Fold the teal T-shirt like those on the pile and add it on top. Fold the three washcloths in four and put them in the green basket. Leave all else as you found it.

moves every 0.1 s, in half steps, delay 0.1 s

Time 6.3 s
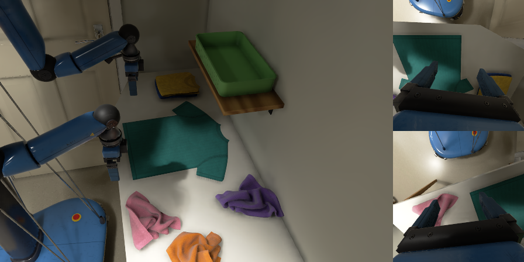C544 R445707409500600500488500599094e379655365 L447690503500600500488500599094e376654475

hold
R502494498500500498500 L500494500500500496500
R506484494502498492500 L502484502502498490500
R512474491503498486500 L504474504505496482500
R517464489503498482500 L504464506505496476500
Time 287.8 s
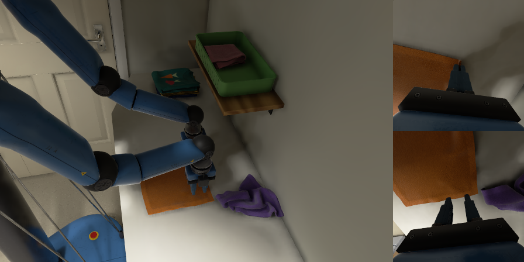C544 R517727402502600501596498527030e450651360 L513735453506599509596491526003e435646445

R500528500e500530500 Le486540499
R498524500e500526500 Le490532500
R500518500e500518500 L500500500e494522500
R500510500e500508500 Le498510500
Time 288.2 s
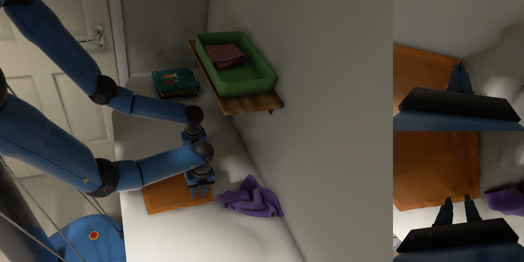C544 R517733402502600501596498527030e450657360 L513735453506599509596491526003e433654445

R500502500
hold
hold
R506500502
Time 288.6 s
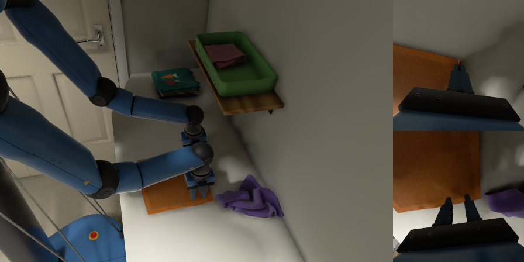C544 R517734402502600501596498527030e450657360 L513735453506599509596492526003e433654445

R512502503500500502497
R520504505
R526504507
R530504507498500502500
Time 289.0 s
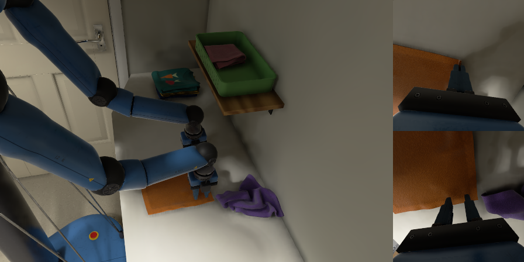C544 R521735403501600501596499527027e455654363 L513735453506599509596492526003e433654445

R528506505
R522514505
R514520503
R508518502
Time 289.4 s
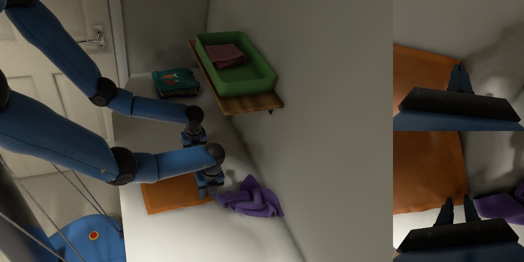C544 R527738404500600500596500527027e462649367 L513735453506599509596492526003e433654445

R504514502
R502508502
R500502500500500500497
R500500500500500500509
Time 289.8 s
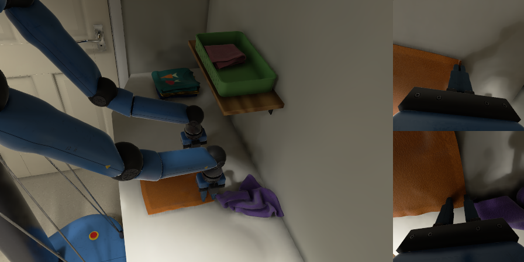C544 R527740404500600500596500527027e464647368 L513735453506599509596492526003e433654445

hold
hold
hold
hold
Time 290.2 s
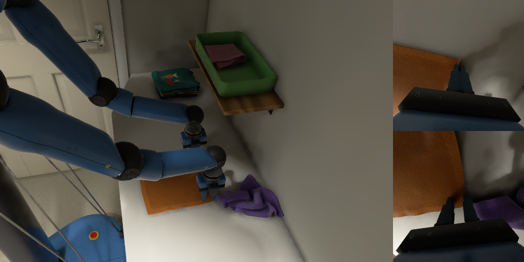C544 R527740404500600500596500527026e465647368 L513735453506599509596492526003e433654445

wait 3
R498502500
R498506500
R498508500
R496508498500500500495
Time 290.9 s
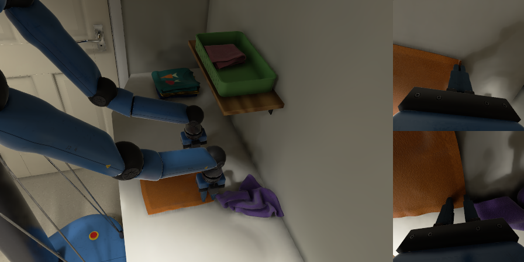C544 R527740404500600500596500527026e465647368 L513735453506599509596492526003e433654445

hold
R494506498500500500490
R494508498
R494508498500500502490
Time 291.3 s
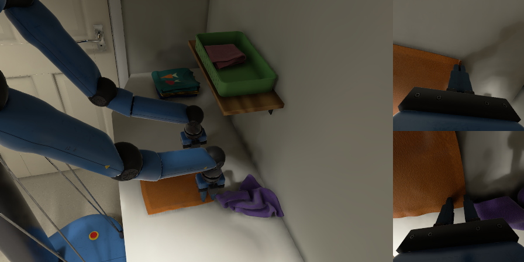C544 R527740404501600500596499527026e464648368 L513735453506599509596492526003e433654445

R492506498
hold
R494508498500500500492
R496506498500500500492
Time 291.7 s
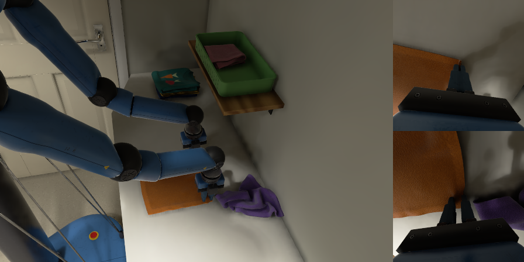C544 R526740404500600500596500527008e464648367 L513735453506599509596492526003e433654445

hold
R496508498500500500495
hold
hold
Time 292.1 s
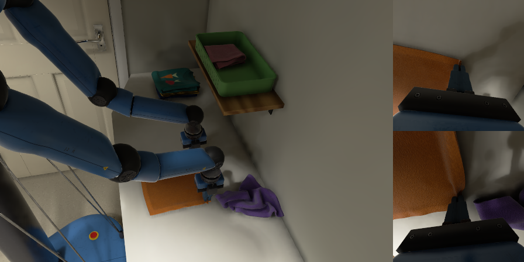C544 R526740404501600500596499527003e463649367 L513735453506599509596492526003e433654445

hold
hold
hold
R498506498
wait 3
R496500498500500498500 L500494500
R492490496500500494500 L498486500
R488476495502502490500 L494478498502500498500
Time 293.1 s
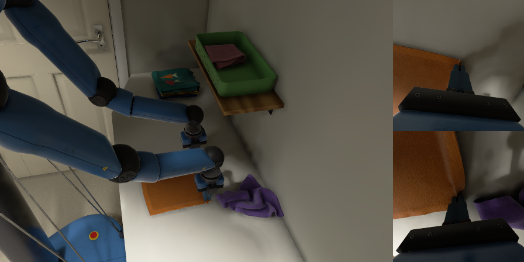C544 R526740404502600500596498527003e460651366 L513734453506599509596492526003e432654445

R484466495503502488500 L490472498502500496500
R480464493503500488500 L484468495502500494500
R478466493505500488500 L478468495502500492500
R476468493505500486500 L476470495502500490500
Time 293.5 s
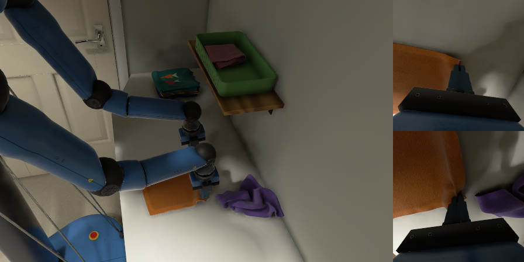C544 R522732403512599503596488526003e448658359 L510727452511599511596486526003e424658444

R476470493503500488500 L476474493502500490500
R474474493503500488500 L474474493502500490500
R474476493503500488500 L472474493503500488500
R472478493503500488500 L470478491505500488500
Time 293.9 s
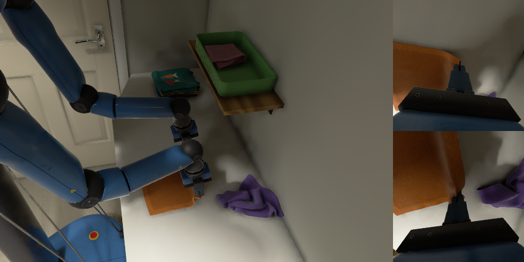C544 R517726401520598505594479526003e437663353 L505721451518598512594479526003e413662444

R470480493503500488500 L466482490505500488500
R470484493505500488500 L466484490503502488500
R470486493505500488500 L466486490503502488500
R468490491503500488500 L464490490505500488500
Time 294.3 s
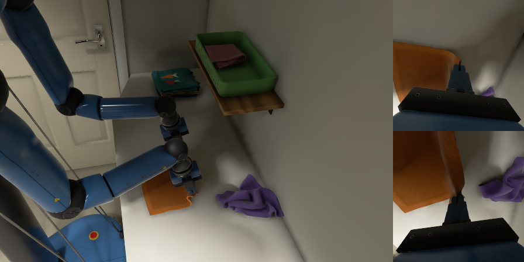C544 R510722399529595508592470525003e427665347 L498717449527595515592470524003e400665443

R468492491503500488500 L464492490505500488500
R470496493503500488500 L465496488503500488500
R470500493503500488500 L462502490503500488500
R470504491504500490500 L464506490503502488500
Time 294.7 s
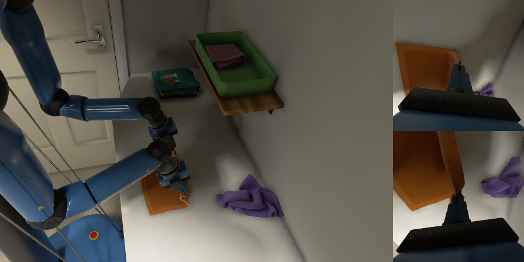C544 R503721398537592510589461524003e418666341 L489716446535592518589461524003e388666444

R470506493504500490500 L464508490502502490500
R470506493503500488500 L464508490502500490500
R470506493502500490500 L464508490503500488500
R476506493502500492500 L470508493502500490500
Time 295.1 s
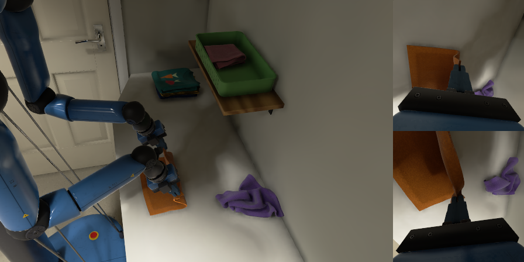C544 R496722396545589512586454523003e410666334 L481718444543588519586454522003e376665446

R484502495502498494500 L480506493502500494500
R492500498 L490502498
R498502500500500498500
hold
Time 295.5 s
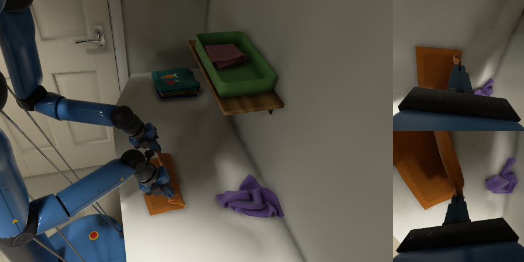C544 R493722395548587514584451523003e408665332 L478719443546586520584450522003e372665447

hold
L500500500
hold
hold
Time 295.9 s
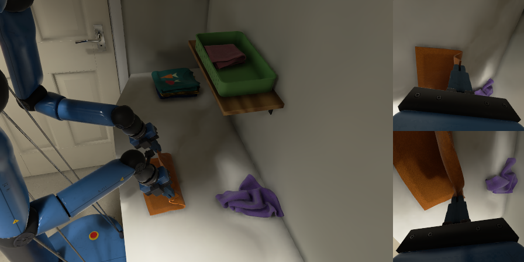C544 R494723395548587513584450523003e408665332 L478719443546587520584450522003e372665447

R496502498 L494504498500500496500
R492506498500500498500 L490510498498502496500
R488510495502500494500 L482514497498502494500
R484512495502500492500 L476518497496500492500
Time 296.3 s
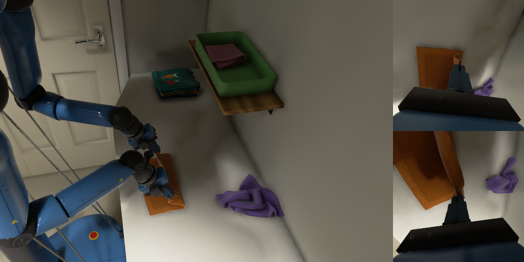C544 R492724394549586514583449523003e407665330 L476721443548585519583448521003e369664448

R482514493502500492500 L474520495496502492500
R484514495502500494500 L476520495496502492500
R484514495502500494500 L476520495498502492500
R484514495502500492500 L478522495498502492500
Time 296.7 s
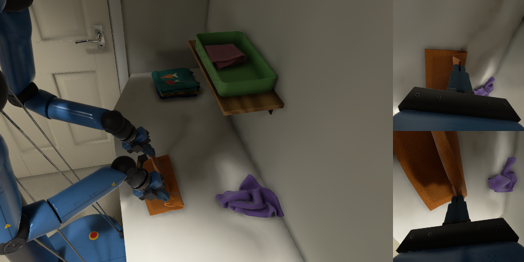C544 R489727393553583515580445522003e404664326 L471725442553583517580444522003e362662450

R484518495502500492500 L480522495498502492500
R484520493502500494500 L478522497500500492500
R484518495502498494500 L478524495502500492500
R486518495500500494500 L480526495502500494500
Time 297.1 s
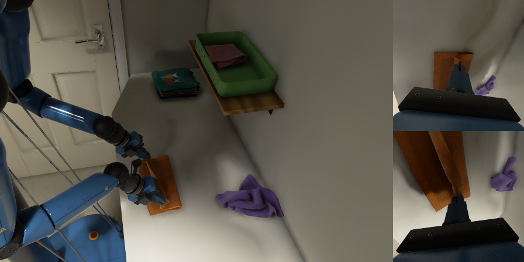C544 R485731392557580516577440521003e403663322 L466730441558580516577440522003e358661453

R486520495500500494500 L482526495500500494500
R486520495502500494500 L484524495500500494500
R490518496502500494500 L486520497502500496500
R492514498 L490514498502500496500
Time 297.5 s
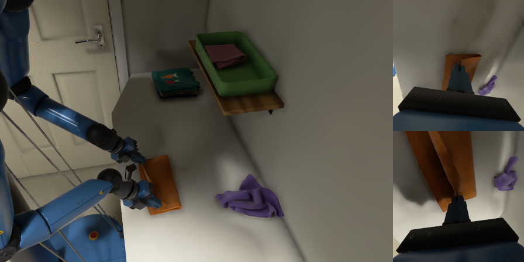C544 R482735391561577517575437521003e403663320 L462736440561577517574436521003e357660455

R496508498 L496508500
L498502500
R500500500
hold
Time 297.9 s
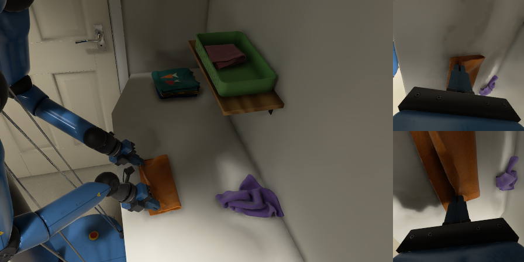C544 R482737391562577517574436521003e403663320 L461737439562576517573435520003e357660456

R500500500500500500523 L500500500500500500523
L500500502500500502500
hold
R502496500500500498500 L500496502
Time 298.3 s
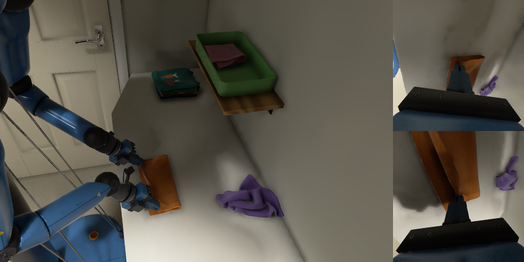C544 R482737391561577517574436521003e403663320 L461737440562577517574436521017e357660456

R500494500 L498492500
R498492500 L498492500
R498488500 L498490500
R496488500 L496488498
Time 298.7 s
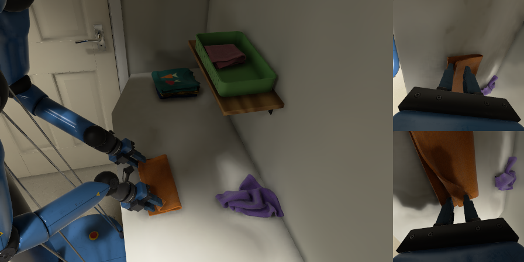C544 R482735391562576517574436521026e402662319 L461735440562577517574436520026e356659456

R494488498 L494486498
R490482498500500502500 L490482498500500502500
R484474497500500504500 L484474495498500504500
R480466495498500508500 L480466495498500508500
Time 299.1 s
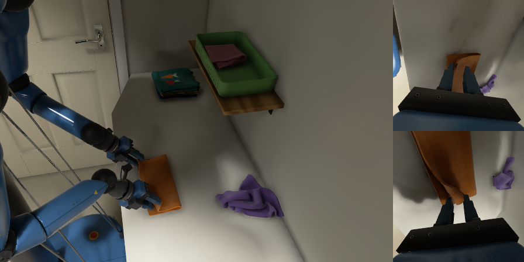C544 R479731391561577517575437521026e401662317 L458731439560578517575437521026e354658458

R482460493495500512500 L482460495497500512500
R488456495495500516500 L486458497495500516500
R494458496495500518500 L492458502495500516500
R500462498497500516500 L500462502495500516500
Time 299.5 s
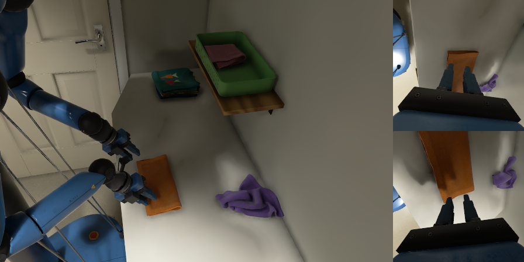C544 R476722389552584515581446523026e400661316 L455722438552584514581446523026e351657457

R502470498497500512500 L504470502495500514500
R502484500498500508500 L502484502
L500494500
hold
